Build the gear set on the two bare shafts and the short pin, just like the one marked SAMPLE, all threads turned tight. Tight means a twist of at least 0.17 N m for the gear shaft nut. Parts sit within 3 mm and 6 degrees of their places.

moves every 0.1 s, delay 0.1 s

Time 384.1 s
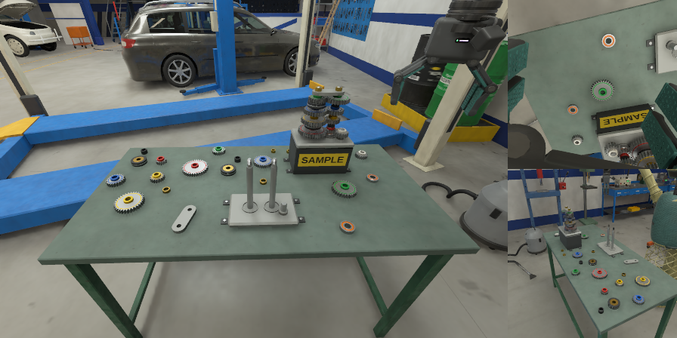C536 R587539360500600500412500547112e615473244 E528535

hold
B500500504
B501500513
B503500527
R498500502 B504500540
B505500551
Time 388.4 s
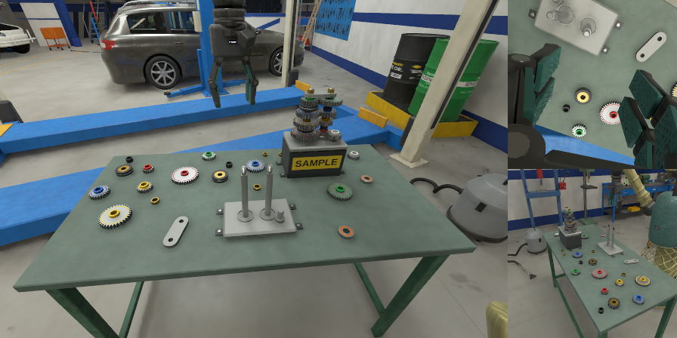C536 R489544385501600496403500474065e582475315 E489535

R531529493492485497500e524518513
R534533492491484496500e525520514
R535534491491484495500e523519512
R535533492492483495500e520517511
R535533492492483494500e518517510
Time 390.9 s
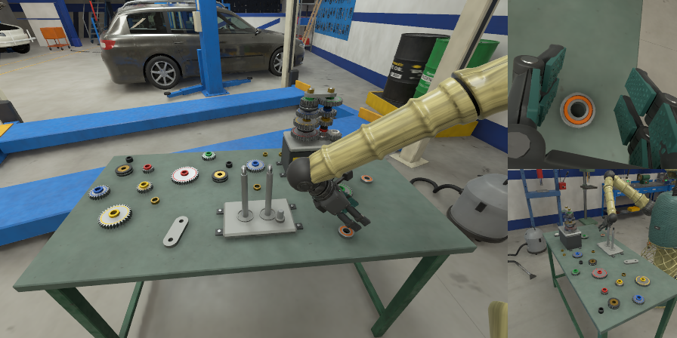C536 R574624367574567506508500400061e617508331 E489535

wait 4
R499500500
hold
hold
hold
R499505500
R499511501
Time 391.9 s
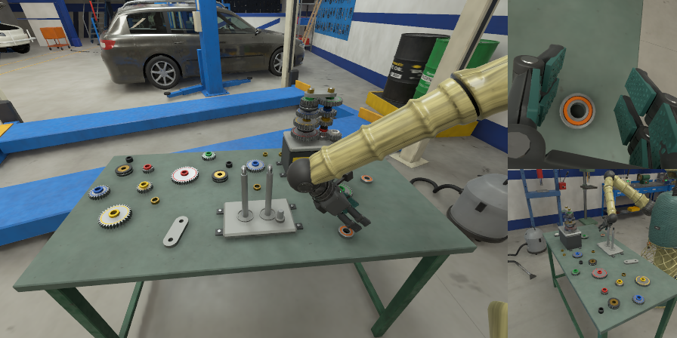C536 R573624367574567506508500400061e617508331 E489535

R499521501e495511513
R499527501e494516517
R499524500e494514514
R499515500e496509509
R499506499e500504503
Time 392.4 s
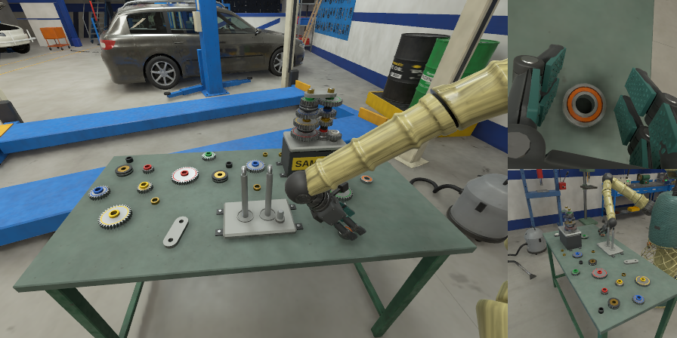C536 R573635367574567506508500400061e614514337 E489535

hold
hold
hold
R500500500500500500475
hold
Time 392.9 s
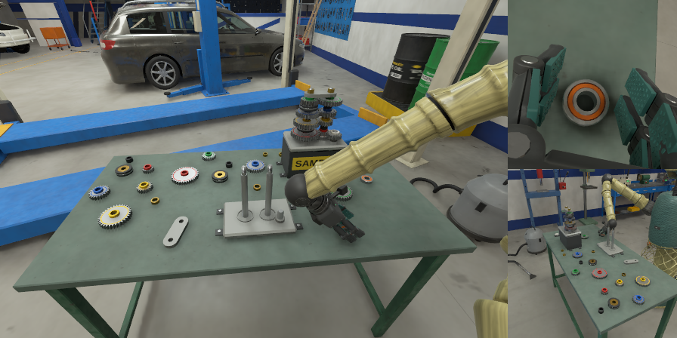C536 R573636367574567506508500400061e614515338 E489535

hold
hold
R499499499
R499494499
R499488500
